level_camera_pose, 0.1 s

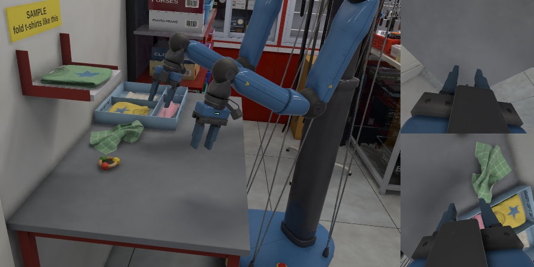R -121 472 1240, -29 94 -19, -92 -21 33, 56. L 37 482 931, -23 96 -13, 83 26 49, 40. Base. Camera 1443, 3 43 90, 100 -7 0
R470618560471594481408479533056 L509620483477596487583526549040 B500500500

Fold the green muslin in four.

R469618560471594481409479535056
